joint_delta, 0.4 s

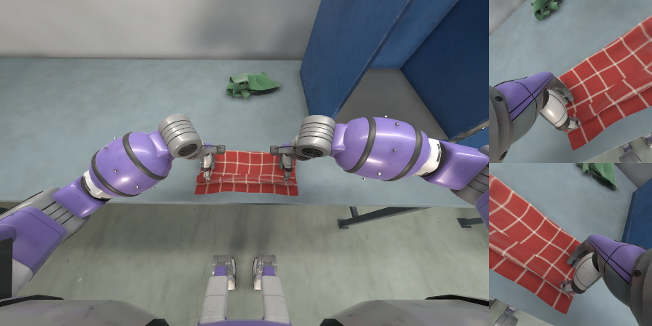R joints 74 50 -81 123 43 -82 74, 371 -133 828, -37 0 -93, 93 -1 -37, 40, tips 15 19 124, 21 74 125, 4 74 125, -12 74 122. L joints 50 39 -52 122 34 -96 59, 372 117 827, -38 -1 -93, -93 0 38, 40, tips 15 -19 125, 21 -74 125, 4 -74 125, -13 -75 122. Torso joints 455. Base. Head 0 62. Camera 140 0 1321, 47 0 -88, 0 -100 0

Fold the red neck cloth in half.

R496490478531479488538501t500499500i500501500m500500500r500500500 L496489473526478478533501t500500500i500500500m500501500r500501500 B500500500 E500500
